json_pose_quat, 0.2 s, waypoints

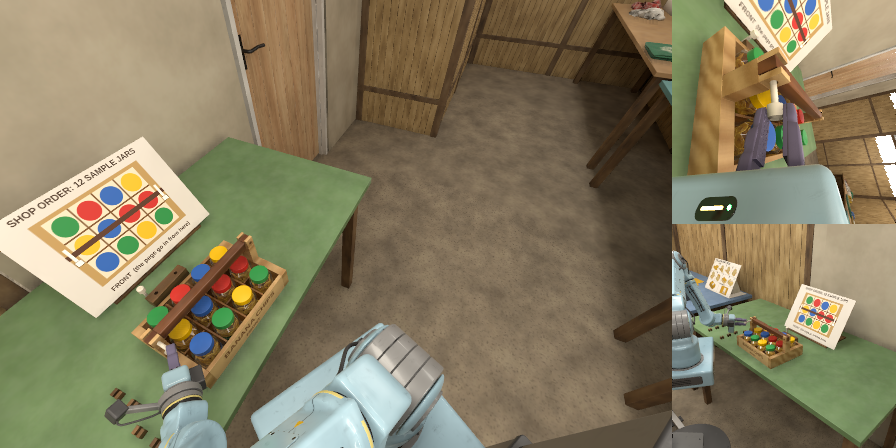R 358 292 142, 99 -4 -14, 12 -24 96, 17. Base. Camera 5 140 751, 55 -38 -75, -57 -82 0
{"arm": {"position": [0.358, 0.292, 0.142], "rotation": [0.418, 0.602, 0.454, 0.507], "gripper": 0.017}, "base": [0.000, 0.000, 0.000]}

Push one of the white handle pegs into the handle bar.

{"arm": {"position": [0.368, 0.297, 0.143], "rotation": [0.421, 0.599, 0.454, 0.508], "gripper": 0.001}}
